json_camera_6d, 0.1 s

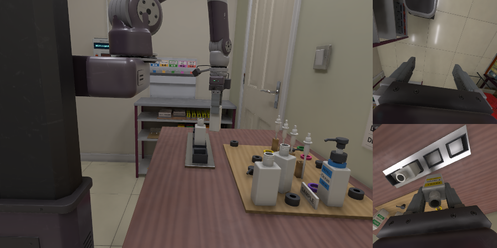R 112 -55 862, -3 97 25, 28 -23 93, 48. L -568 -234 963, -4 97 25, -100 -3 -2, 94. Base. Camera 310, 4 -97 -25
{"right": {"position": [0.112, -0.055, 0.862], "rotation": [-0.960, -0.097, 0.261, 0.277, -0.228, 0.933], "gripper": 0.048}, "left": {"position": [-0.568, -0.234, 0.963], "rotation": [0.010, 0.250, -0.968, -0.999, -0.035, -0.019], "gripper": 0.094}, "base": [0.000, 0.000, 0.000]}

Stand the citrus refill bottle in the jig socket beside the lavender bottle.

{"right": {"position": [0.069, -0.053, 0.882], "rotation": [-0.995, -0.060, 0.079, 0.091, -0.245, 0.965], "gripper": 0.042}, "left": {"position": [-0.569, -0.233, 0.963], "rotation": [0.010, 0.250, -0.968, -0.999, -0.034, -0.019], "gripper": 0.094}, "base": [0.000, 0.000, 0.000]}
